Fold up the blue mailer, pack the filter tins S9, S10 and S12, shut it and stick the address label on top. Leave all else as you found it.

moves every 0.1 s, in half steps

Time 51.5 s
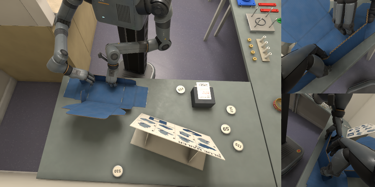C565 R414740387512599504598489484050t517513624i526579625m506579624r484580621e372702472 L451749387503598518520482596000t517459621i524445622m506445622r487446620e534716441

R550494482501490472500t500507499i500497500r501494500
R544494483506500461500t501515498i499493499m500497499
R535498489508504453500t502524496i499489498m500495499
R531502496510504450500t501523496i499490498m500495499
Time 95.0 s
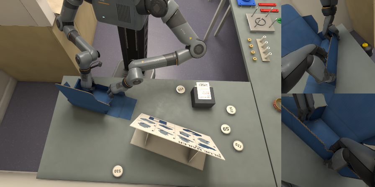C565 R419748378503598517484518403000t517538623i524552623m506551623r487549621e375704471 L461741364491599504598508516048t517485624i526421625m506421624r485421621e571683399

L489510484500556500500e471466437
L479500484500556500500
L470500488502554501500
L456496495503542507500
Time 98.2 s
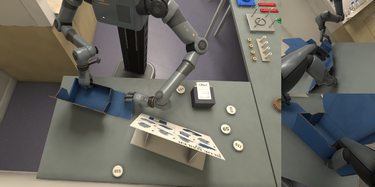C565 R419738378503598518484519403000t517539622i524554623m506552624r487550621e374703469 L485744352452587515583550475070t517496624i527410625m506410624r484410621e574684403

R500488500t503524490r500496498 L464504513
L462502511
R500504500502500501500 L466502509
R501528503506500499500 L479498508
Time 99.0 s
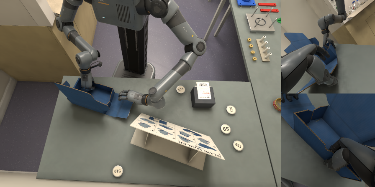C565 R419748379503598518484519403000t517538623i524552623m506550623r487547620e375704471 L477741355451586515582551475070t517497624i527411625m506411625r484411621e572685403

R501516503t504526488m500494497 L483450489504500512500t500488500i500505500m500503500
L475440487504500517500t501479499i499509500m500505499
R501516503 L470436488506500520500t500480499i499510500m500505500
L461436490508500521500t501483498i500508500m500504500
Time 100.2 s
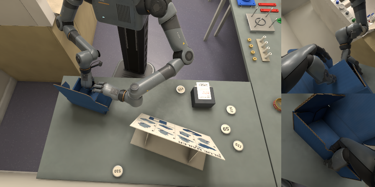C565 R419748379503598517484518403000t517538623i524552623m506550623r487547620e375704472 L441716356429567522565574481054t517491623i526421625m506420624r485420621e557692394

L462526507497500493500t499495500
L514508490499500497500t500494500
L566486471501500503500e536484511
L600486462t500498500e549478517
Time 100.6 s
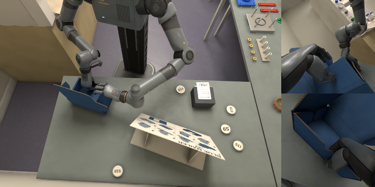C565 R419748379503598517484518403000t517538623i524552623m506550623r487547620e375704472 L447716353430569521566573480048t516485623i526421625m506420624r485421621e558691393

L613496460500500500500e548478521
L614504461499500497500e545476522
L613510463498500492500t501500500e543472515
L611516464495500478500e542460508
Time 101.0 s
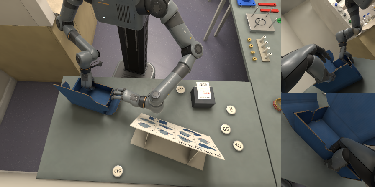C565 R419748379503598517484518403000t517537623i524552623m506550623r487547620e375704472 L472717345434572520569569479048t517485623i526421625m506420624r485421621e568686397

L604526466491500466500t500501500e540450500
L586548472487500456500t500501500
L561570479487502456500
L509568494493502474500
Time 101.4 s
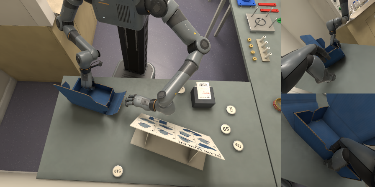C565 R419748379503598517484518403000t517538623i524552623m506550623r487547620e375704472 L489729340458590513586544474048t517485623i526421625m506420624r485421621e574677397

L459556509499500494500
L427532522504500509500
L415508526505500518500e469534497
L416496525505500518500e472528496
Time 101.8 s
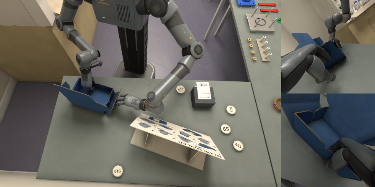C565 R419748379503598517484518403000t517538623i524552623m506550623r487547620e375704472 L473734345451586516582551475048t517485623i526421625m506421624r485421621e568684396

L420492522505500515500e472524496
L425490521502500511500e474520496
L434488518m500500501e478514493
L445490515501500503500e482508491
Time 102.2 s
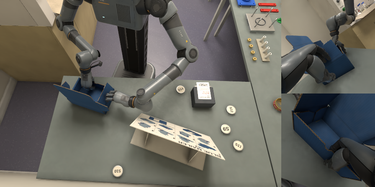C565 R419748379503598517484518403000t517538623i524552623m506550623r487547620e375704472 L457732350446582517579557476047t517485623i526423625m506421625r485421621e562689394

L452492512
L455492512
L459494512i500496500m500499500
L472498506i500496500m500498500
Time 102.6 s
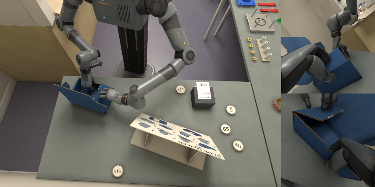C565 R419748379503598517484518403000t517538623i524552623m506550623r487547620e375704472 L449730352445582517578558476047t517485623i526421625m506423624r485421621e558690392

R501516503 Li500498500
Li500501500
Lm500497500
L498506499t500499500i500502500m500499500r500501500
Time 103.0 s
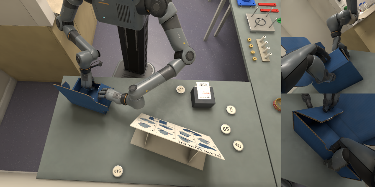C565 R419748379503598517484518403000t517538623i524552623m506550623r487547620e375704472 L448730353445582517578558476048t517485623i526421625m506421624r485421621e558690392

L497516498500504500500
L495530497501508498500t500497500i500503500m500502500r500503500
L497530493499506497500t500496500i500502500m500501500
L501526491499502497500t501488499i500506500m500504500r500505500
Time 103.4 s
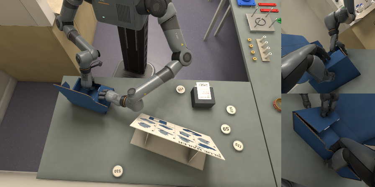C565 R419748379503598517484518403000t517538623i524553623m506550623r487547620e375704472 L448735352446582519577557473045t517482623i526422625m506420624r485423621e555691391

L502522489499500494500t500492499i500504500
R501516503 L499522490498500492500t500496500m500504500r500504500
L495524490494500484500t499499500i500505499m500505500r500504500
L493526489490500475500t500498500i500506499m500503500r500502499
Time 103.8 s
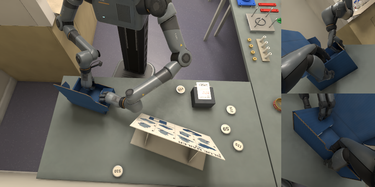C565 R419748379503598517484518403000t517538623i524553623m506550623r487547620e375704472 L448739351454587517582549471036t517477623i526425624m506424624r485427621e553691389

L490526489489500469500t500497500m500503500
L489526491488500466500t500497500r500501500e489468465
L492520495489498465500t500497500i500504500m500502500e489466465
L492516497489498465500t500495499i500505500m500502500
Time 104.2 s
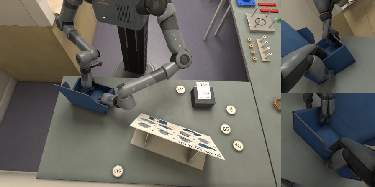C565 R419748379503598517484518403000t517538623i524552623m506550623r487547620e375704472 L446743349477597509592525468031t517475623i526428624m506427624r485428621e551685383

L493514500488500466500t500494499i500505500m500503500r500502500
L494512498489500469500t500493498i500505499m500503499
Lt500492498i500506499m500503499
L501502498498500499500t500492498i500506499m500503499r500502500
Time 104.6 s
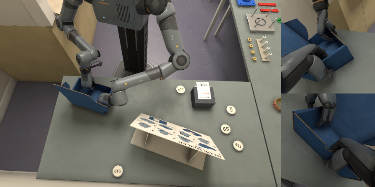C565 R419748379503598517484518403000t517538623i524552623m506550623r487547620e375704472 L446745349494600503594507467025t517472622i525432624m506430624r485429621e547681378

L505500496502500508500t500491498
L506500494504500512500t501491498i500505499m500503500
L506500494504500509500t501490498i500507499m500503500r500502500
L506500494504500509500t501490498i499509498m500504499r500503499
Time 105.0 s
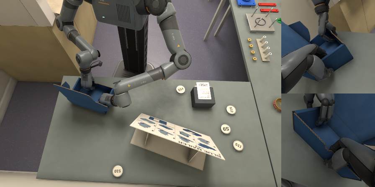C565 R419748379503598517484518403000t517538623i524552623m506550623r487547620e375704472 L447745349487599505593514467021t517469622i525432624m506431624r485431621e549682380

L506500494504500509500t501490498i499510498m500505499
L508500495502500508500t501489497i499511497m500506498r500503499
L506500494t501488497i499512497m500507499
L503500495502500501500t501487496i499513496m500507498
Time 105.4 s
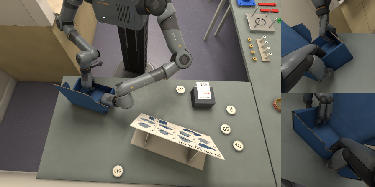C565 R420748379503598517484518403000t517538623i524553623m506550623r487547620e375704472 L448745349482598506593519467019t517468622i525432625m506432625r486432621e551683381

Lt501486496i499514496m500508498
L503500495t501484495i499514496m500508497
Li499515496
Lt501482494m500509497r500503499
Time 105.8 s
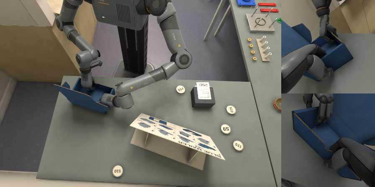C565 R420748379503598517484518403000t517538623i524553623m506550623r487547620e375704472 L448745349482598507593519467019t517467622i525433625m506432624r486432621e550683381

L503500495503500507500i499516495
L506500494506500513500t502481494
L506498494502500511500t502480493i499517495m500510497
L502498497t502479492i499518494m500511496
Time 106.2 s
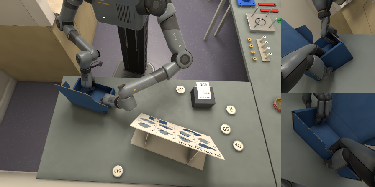C565 R420748379503598517484518403000t517538623i524553623m506550623r487547620e375704472 L449745348476597509591526468013t517465622i525435624m506435624r486433620e551684383

hold
L498498496t502478491i499517494m500509496r500502500
hold
R500516504 L497498498
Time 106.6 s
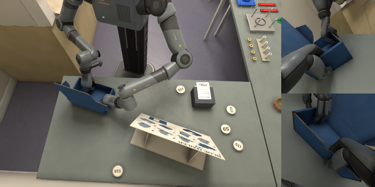C565 R419748379503598517484517403000t517537623i524553623m506550623r487547620e375704472 L449745348476597508591526468005t516462621i525441623m506440622r486436620e551684383

Lt503479492m500507498r500502500
hold
L497498501502500501500i499513496m500507498r500502500
L497498501505500508500t504478491i499513495r500502500
L498498499506500513500i499514495m500508497
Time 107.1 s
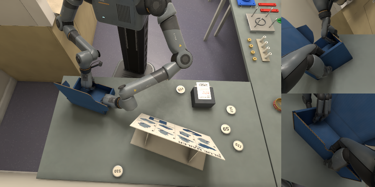C565 R419748379503598517484517403000t517538623i524553623m506550623r487547620e375704472 L449745348474596510591528468004t516462622i525442624m506440623r486438620e552685383

L498498499504500509500
L497498501t504477490r500502500
hold
hold
Lr500503499
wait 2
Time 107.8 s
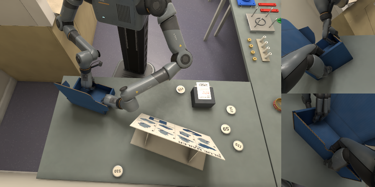C565 R419748379503598517484517403000t517538623i524553623m506550623r487547620e375704472 L449745348470595511590532469004t516462622i525442624m506441623r486439620e552686384

R500508507t501514495i500494498m500497499r500499500 L494500501496500488500
R502500508500500500500t499500500i500499500m500499500r500499500 L492502502492500476500
R502492508497500501500t500499500i500501500m500501500r500501500 L494500501493500481500
R500482507494500501500t500499500i500501500m500502500r500502500
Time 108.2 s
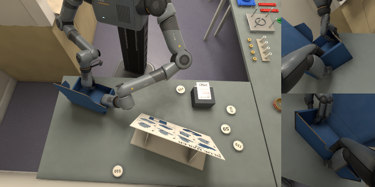C565 R420747380503599516484517403000t517536623i524554624m506551624r487547620e375704473 L448745348482598507592520467004t516462622i525442624m506440623r486439620e551683381

R502454508486500503500t500499499i500502499m500502499r500503500
R506428506479500503500t500497499i500502499m500503499r500504500
R527424498472510499500t500492500i501510500m500512500r499513501
R552434488467518496500t500489501i502517501m500516501r498517501
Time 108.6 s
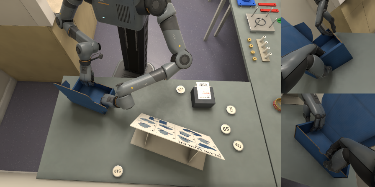C565 R422734380502600501481502402009t517532623i525559623m506556623r487553620e375704477 L448745348482598506593519467004t516462622i525442624m506441623r486439620e551683381

R574450481469522492500i501513502r499513500e547532485
R586468476470520491500i500505501m500507501r499509500e554532478
R583486474470512488500r499506500e548526488
R574500476470502488500e534516498
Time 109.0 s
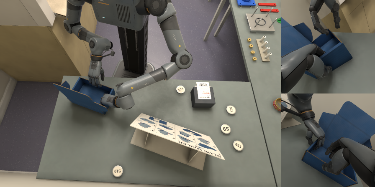C565 R439726374508597477467481408029t517524624i526571625m506569624r486568621e386711473 L448745348482598507593519468004t516462622i525442624m506441623r486439620e551683381

R568510479470496488500e523510505 Lt505478491i499513495m500508496r500503499
R562512480471492489500e516506505
R538508489482494491500 L499500502
hold
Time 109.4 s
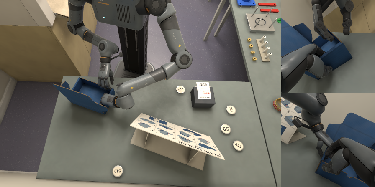C565 R452728370516590460468466412030t517524624i526570625m506570625r485570621e390712474 L448745348482598506593519468004t516462622i525442624m506441623r486439620e551683381

hold
R497502501500500500500
hold
hold
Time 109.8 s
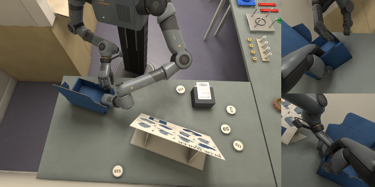C565 R452728370517590459468466412030t517524624i526570625m506570625r485570621e390712474 L448745348482598507593519468004t516462622i525442624m506441623r486440620e551683381

hold
R502500501
R504498505 L502498501
hold
hold
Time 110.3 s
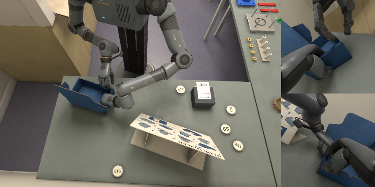C565 R453728370517590459468466412030t517524624i526570625m506570625r485570621e390712475 L448745348482598506593519468004t517462622i525442624m506441623r486440620e551683381

hold
R497514498500498500500 Lt503481492i500511496r500503499
R493528496500496500500 Lt503487495i500507497m500506497r500502499
R494532498 Lt502491497i500506498m500505498
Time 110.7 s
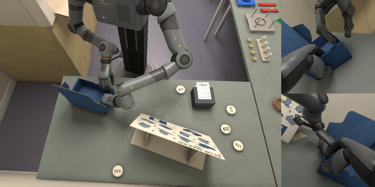C565 R452731370517590460469466411030t517524624i526570625m506570625r485570621e389712475 L448745348482598507593519468004t517462622i525441624m506441623r486440620e551683381

R497528501 Lt502493498i500504499m500504499r500501500
R499532502 Lt501494498i500504499m500503499
R500540500503500502500 Lt501495499m500502499r500499500
R498542499i500497501 L500500500i500503499
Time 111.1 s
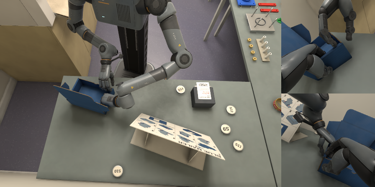C565 R452733370518588457470463412031t517524624i526573624m506570625r485570621e389711477 L449745349482598506593519467006t516464623i525441624m506441623r486440620e551683381

Lt502493498i500503499r500499500
Ri499493500 Lr500499501
Ri499491500 Lt502493498m500501500
Ri499490499
Ri499489499 Lt502494499
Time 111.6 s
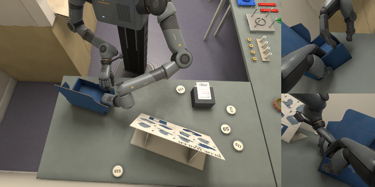C565 R452733370518588455470462413032t517524624i526575625m506570625r485570621e389712477 L449745349482598506593519468006t516464623i525442624m506441623r486439621e551683381

R498530496t500497500i499492499m500504500r500503500 Lt502496499i500502500
R498498496t500491500i500498500m500509500r499509500e496500483 Lt501498500i500501500m500501500
R492466497513500501500t500486500i501505500m500514500r499513500e495500478 L499502497501500498500t500501500i500499500m500499500r500499500
R469448504521502504500t500483500i501514500m500517500r499514501e491498477 L500502500499500494500r500498500e498490492
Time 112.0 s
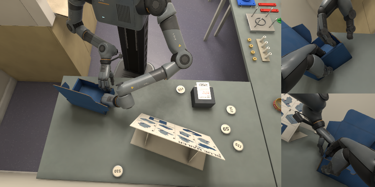C565 R451731370517590459470465411044t517516624i526574625m506578625r485579621e388712475 L448745348482598506593519468008t516465623i525441624m506441624r486438621e551683381

R442454517532504509500t500483500i502520500m500517500r499516500e485494479 L499500502496500491500t500502500i500498500m500498500r500497500
R427474525537502512500t500488500r499512500e477488481 L495498504496498491500t500503500i500498500m500497500r500497500
R423486520537496516500i501508499e470482481 L495494504498498489500t500507500i501494500m500494500r500495500
R427496503529478518500e452472482 L498470506497500486500t500509500i501492500m500492500r499493500
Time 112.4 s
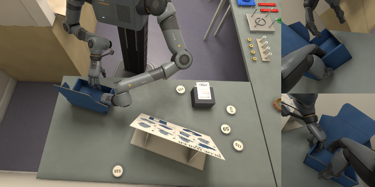C565 R436724375509598483471486405079t517499624i528594625m506595625r483594621e383709472 L448744349490599504594511468015t516469623i525438624m506437624r486434621e550681379

R438500486519460519500e435460483 L501440510495500485500t501508500i501493500m500494501r500495500
R449504480511450516500 L506426516495496490500m500496501
R459506474508446514500 L510420518499492494500i500498500
R469508471504444512500 L515414510507484497500
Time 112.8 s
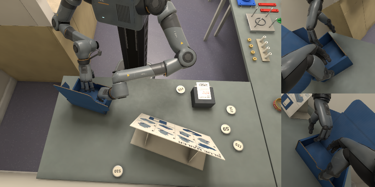C565 R424725371499600495508495400080t517498624i528595625m506595625r483595621e369699468 L450729352498600501596503471029t517476623i526431624m506431625r485430621e554673377

R474510470501444510500 L519412496513472499500
R480514468500444507500 L520422487521462501500
R483518470500448507500 L521436485527456505500
R489538484500468504500 L520446484529454507500
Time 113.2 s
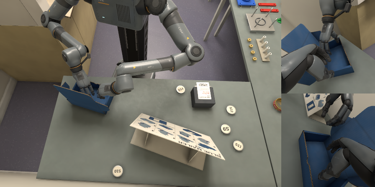C565 R419728364494600494548498412080t517499624i528595625m506595625r483595621e360689462 L454712350495599514600506498029t517476623i526430624m506430625r485430621e561667379

R496562495 L518450483530454509500
R501574503 L516452486530454509500
R501572503 L511452486530454509500e528478515
R499558502 L505448484527454510500e528476515
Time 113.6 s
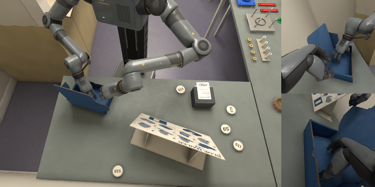C565 R419743364494600494552498415080t517499624i528595625m506595625r483595621e363692463 L457701347480593532594509534030t517476623i526430624m506430625r485430621e568662382

R500540500 L502442485525454513500e527476517
R502534501 L499438483523454517500e526478519
R502530501 L498436480522454518500e524478518
R500528504 L493438477522454521500
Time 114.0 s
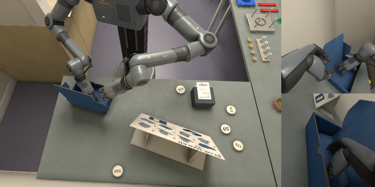C565 R419748363493600493552498415082t516496623i528594625m506595625r483595621e365694463 L456687344457583536574510566030t517476623i526430624m506430625r485430621e574657386

R497528505t501503500 L488446471522454521500
Rt502504500 L482462460524452518500
L475476458525454516500
Rt502505501 L455490455523462512500
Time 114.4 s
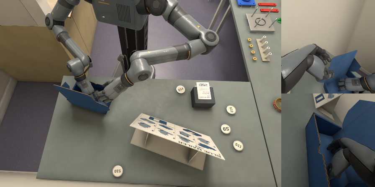C565 R419748363493600493552498415082t515496623i528595624m506595625r483595621e364695463 L452677337435569530546505589030t517476623i526430624m506430625r485430621e574658387

Rt503505501 L442500456521470508500
Ri500500501 L457506470512482503500
Rt503506502 L482504487504494500500
Rt503507502
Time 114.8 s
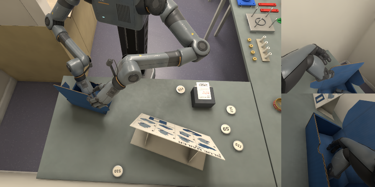C565 R419748363494600493552497415082t516496623i528595625m506595625r483595621e364695463 L444677331428564527532497595030t517476623i526430624m506430625r485430621e566665381

hold
Rt502505501i500501500
Rt501508501i500499500m500498500
Rt501514501i500495500m500497500 L497504493
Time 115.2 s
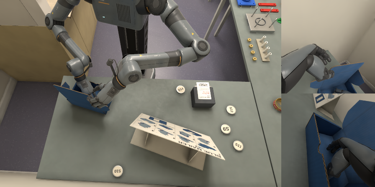C565 R419748363494600493552497415082t516497623i528595625m506595625r483595621e364695463 L444676331428564527532497595030t517476623i526430624m506430625r485430621e566665381

Rt501518501i500493501m500495500 L496504491
Rt501517501m500497500 L496504491
Rt502514501i500494501m500499500
Rt502510501i500495500m500502500
Rt502507501i500497500
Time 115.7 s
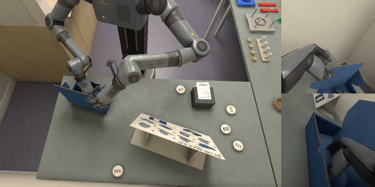C565 R419748363494600493552498414080t515497623i528595625m506591625r483595621e364695463 L444677330428564527532497595030t517476623i526430624m506430625r485430621e566665381

Rt502506501m500503500
Rt502505501i500498500 L488512500
Ri500499500 L475524506500498500500
Rt501504501 L469532509
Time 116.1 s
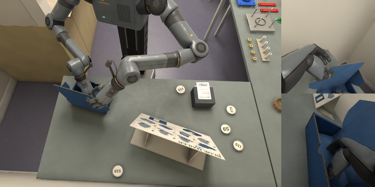C565 R419748363493600493552498415082t515496623i528595624m506594625r483595621e364695463 L442679331428564526532497595030t517476623i526430624m506430625r485430621e564667381

Rm500501500 L465532511500498500500t500499500m500501500r500501500
L469528509t500495500i500504500m500505500r500505500
L476522504
L482518503t500495500i500504500m500505500r500505500
